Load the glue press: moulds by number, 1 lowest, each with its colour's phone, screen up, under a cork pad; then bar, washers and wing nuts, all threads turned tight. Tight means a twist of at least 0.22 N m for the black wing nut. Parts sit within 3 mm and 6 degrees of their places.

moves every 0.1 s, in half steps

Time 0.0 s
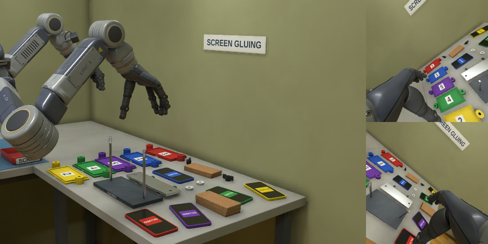C511 R473553550500600500575500566096t515488623i521606624m504606625r487607622l472604602e418553487 L421547626500600500425500434096t515512623i521394624m504394625r487393622l472396602e358548573

R496498501 L496498501
L498498500
L500496502500500498500
L503490505499500494500
L507484511498500490500e512506516
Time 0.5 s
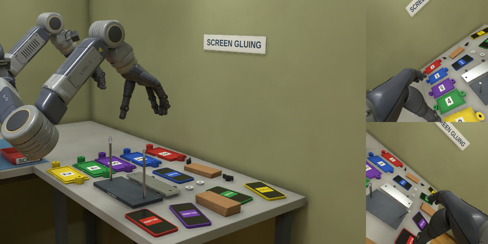C511 R473553550500600500575500566096t515488623i521606624m504606625r487607622l472604602e418553487 L423546626503600500425502434096t515512623i521394624m504394625r487393622l472396602e359548573

L512478516497502488500e518506522
L517474521499502486500e521502526
L520466522498502482500e524504533
L523460525497504480500e528504541
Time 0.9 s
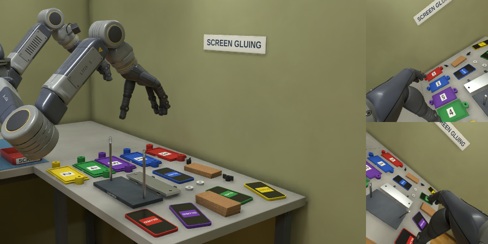C511 R473553550500600500575500566096t515488623i521606624m504606625r487607622l472604602e418553487 L427540631514599498424509435096t515512623i521394624m504394625r487393622l472396602e363549579

L524456529499504478500e530504546
L522450532500506475500e529506551
L520444532502506475500e531506560
L520440532502508475500e530506567
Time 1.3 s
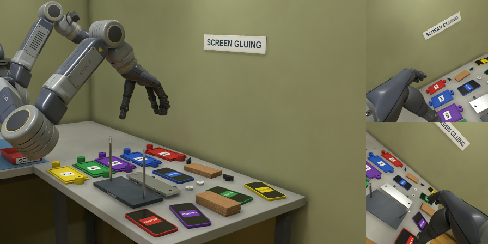C511 R473553550500600500575500566096t515488623i521606624m504606625r487607622l472604602e418553487 L434528638531595498424523439096t515512623i521394624m504394625r487393622l472396602e370550590

L520440532504510474500e528508572
L516438531506512474500e525506576
L511440530508516475500e521510586
L507444527509518477500e516510591
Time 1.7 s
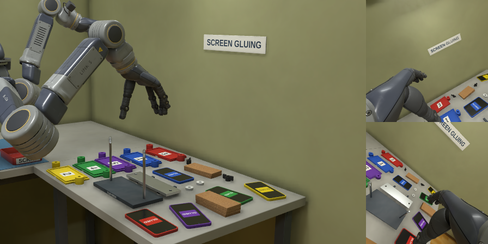C511 R473553550500600500575500566096t515488623i521606624m504606625r487607622l472604602e418553487 L438515644547588499424540449096t515512623i521394624m504394625r487393622l472396602e375551607

L503450522509518479500e510508592
L500458516512520483500e503508598
R498498499 L497468513514522488500e496508602
L495482512513524493500e488508604
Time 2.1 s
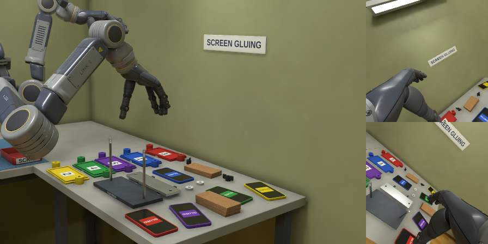C511 R473553550500600500575500566096t515488623i521606624m504606625r487607622l472604602e418553486 L439507648556583500422552465096t515512623i521394624m504394625r487393622l472396602e376553629

L492496508512524497500e480508604
L484506510513524501500e470506606
L474504519513516501500e460502608
L466498529512504497500e452494608
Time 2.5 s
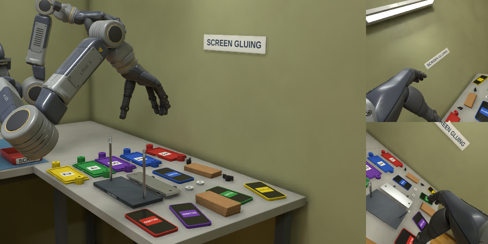C511 R473553550500600500575500566096t515488623i521606624m504606625r487607622l472604602e418553486 L436508651556583501418555481096t515512623i521394624m504394625r487393622l472396602e370554652

L459496535510496498500e445488604
L454496538508494498500e436482600
L448500541506492501500e428474593
L446510542503490505500e424470584
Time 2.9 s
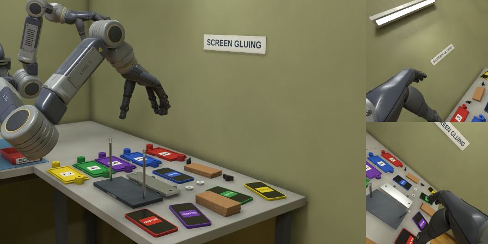C511 R473553550500600500575500566096t515488623i521606624m504606625r487607622l472604602e418553486 L426508660555583509420556480096t515512623i521394624m504394625r487393622l472396602e356550674

L448520539502488510500e418468577
L448532539501488514500e414470568
L446542542500486516500e407468559
L444552542496486519500e405470550
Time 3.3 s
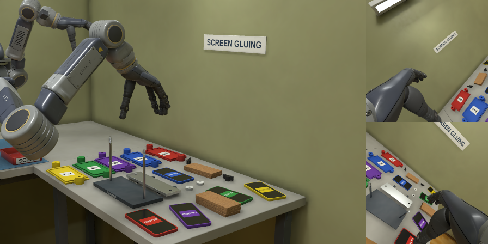C511 R473553550500600500575500566096t515488623i521606624m504606625r487607622l472604602e418553486 L415516669545588515416547472096t515512623i521394624m504394625r487393622l472396602e336544689

L444558540495484522500e405470541
L441562539493484522500e412474529
L439562537491482523500e411474524
L439562537491482521500e415472514
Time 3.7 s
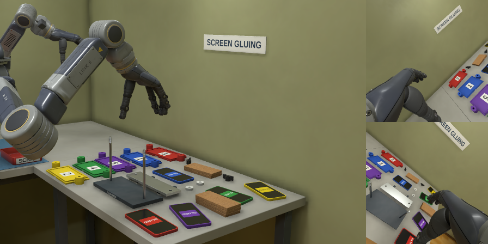C511 R473553550500600500575500566096t515488623i521606624m504606625r487607622l472604602e418553486 L402531678527595514414531459096t515512623i521394624m504394625r487393622l472396602e316538696

L440560533491482521500e422478511
L439556529488482519500e431480504
L441552527488482519500e438482500
L445546521488482517500e444478497
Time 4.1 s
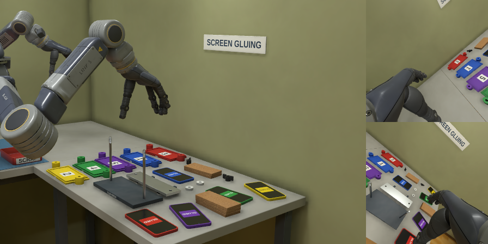C511 R473553550500600500575500566096t515488623i521606624m504606625r487607622l472604602e418553486 L388543684512599508418514445096t515512623i521394624m504394625r487393622l472396602e300533697

L448544517489484515500e452484495
L454536513491486513500e455486494
L462530511492488510500e466488494
L469524507494490508500e476488493
